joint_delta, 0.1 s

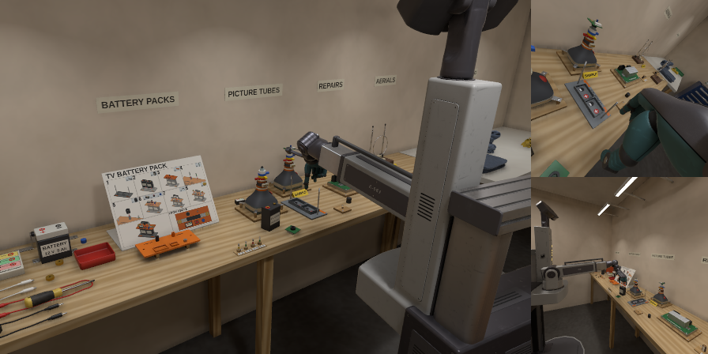R joints -10 97 86 -33 -79 68, 689 17 1001, 5 3 -100, 57 -82 0, 44, tips 15 4 122, 15 91 122, 6 36 87, -9 32 78, -18 32 70. Torso joints 630. Base. Camera -615 856 1603, 84 -41 -35, -43 -90 2

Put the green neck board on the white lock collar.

R493488490498510415501t500499500i500500500m500500500r500500499l500500501 B500500500
